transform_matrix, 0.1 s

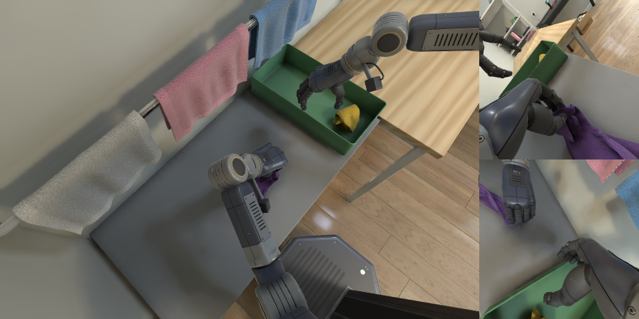R 449 -289 159, -15 -2 -99, 81 57 -14, 73, tips 15 2 124, 21 91 125, 4 91 125, -13 91 122, -27 90 109. L 444 -87 56, 6 -16 -98, 28 95 -14, 3, tips 16 -39 122, 21 -57 126, 4 -58 124, -13 -53 122, -28 -54 109. Camera 315 171 775, 28 -28 -92, -74 -67 -3
right matrix: -0.566 0.810 -0.155 0.449 0.821 0.570 -0.023 -0.289 0.069 -0.140 -0.988 0.159; gripper: 0.073; thumb: 0.015 0.002 0.124; index: 0.021 0.091 0.125; middle: 0.004 0.091 0.125; ring: -0.013 0.091 0.122; little: -0.027 0.090 0.109
left matrix: -0.958 0.281 0.058 0.444 0.268 0.949 -0.165 -0.087 -0.101 -0.142 -0.985 0.056; gripper: 0.003; thumb: 0.016 -0.039 0.122; index: 0.021 -0.057 0.126; middle: 0.004 -0.058 0.124; ring: -0.013 -0.053 0.122; little: -0.028 -0.054 0.109

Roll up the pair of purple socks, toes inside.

right gripper: 0.074; middle: 0.004 0.090 0.125; little: -0.028 0.093 0.108
left matrix: -0.964 0.262 0.054 0.444 0.236 0.929 -0.284 -0.083 -0.124 -0.261 -0.957 0.059; gripper: 0.000; thumb: 0.017 -0.046 0.120; index: 0.021 -0.050 0.123; middle: 0.004 -0.056 0.124; little: -0.027 -0.055 0.109
